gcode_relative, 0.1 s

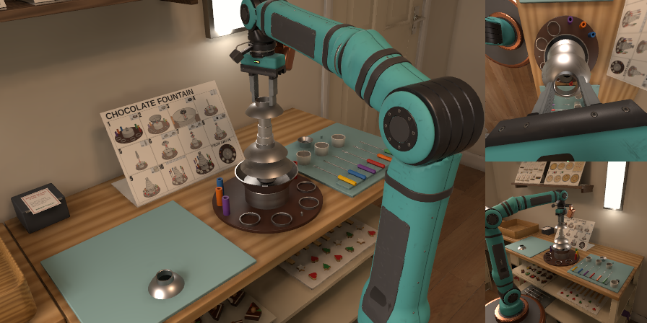R 508 -226 323, 0 0 -100, 100 0 0, 46. Camera -136 676 729, 56 -69 -47, -79 -61 -5

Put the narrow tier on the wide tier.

G91 G1 X0.0 Y-0.3 Z-8.2 A0.0 B0.0 C0.0 S36.2
